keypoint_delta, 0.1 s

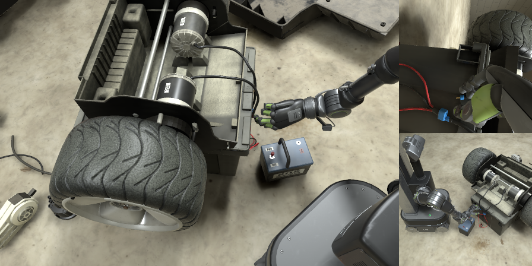R 116 855 507, -63 54 55, -74 -22 -64, 26, tips 16 30 113, 26 70 114, 6 74 115, -12 46 64, -26 44 59. Camera 1119, -9 88 47, 99 10 0

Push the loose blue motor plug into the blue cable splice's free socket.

R492494503502500503494498495t499499500i500500500m501511501r500500500l500500500
